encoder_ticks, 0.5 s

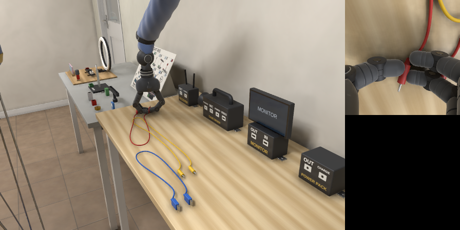R joints 80 37 -116 90 -58 -8 18, 744 -252 3, 0 0 -100, -58 82 0, 3, tips 0 -9 156, 15 18 157, -15 15 159. Torso joints 889. Base. Camera -352 -1015 558, 79 46 -40, 48 -87 -5
2954,2464,730,3073,1387,1952,2252,3,0,-9,156,15,18,157,-15,15,159,889,0,0,2048

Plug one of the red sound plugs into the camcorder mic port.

2988,2476,730,3107,1365,1960,2272,0,0,9,144,15,5,151,-15,-2,149,888,0,0,2048
